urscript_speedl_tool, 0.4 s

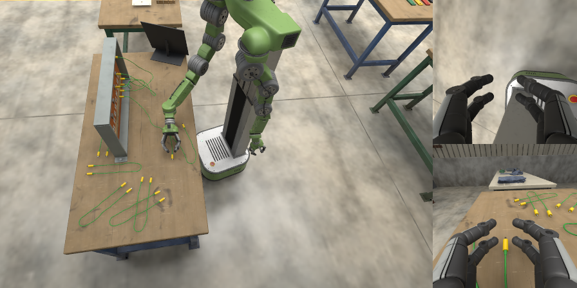R -163 1206 634, 11 31 -94, -99 0 -12, 27, tips 18 -22 147, 18 21 147, -18 20 147, -18 -20 147. L 442 1542 830, 29 96 0, -88 27 -38, 40, tips 18 28 147, 18 -28 147, -18 -28 147, -18 28 147. Base. Camera 2112, 7 87 49, 100 -8 0

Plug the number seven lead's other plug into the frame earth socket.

speedl(in_tool([-0.073, 0.001, 0.020, 0.00, 0.00, 0.00]), a=5) # right
rq_move(215) # right
set_thumb([0.000, 0.004, -0.001]) # right
set_index([0.000, -0.004, -0.001]) # right
set_middle([0.000, 0.001, -0.001]) # right
set_ring([0.000, -0.001, -0.001]) # right
speedl(in_tool([0.000, 0.000, 0.000, 0.00, 0.00, 0.00]), a=5) # left
rq_move(173) # left
set_thumb([0.000, 0.000, 0.000]) # left
set_index([0.000, 0.000, 0.000]) # left
set_middle([0.000, 0.000, 0.000]) # left
set_ring([0.000, 0.000, 0.000]) # left
set_base([0.000, 0.000, 0.000])
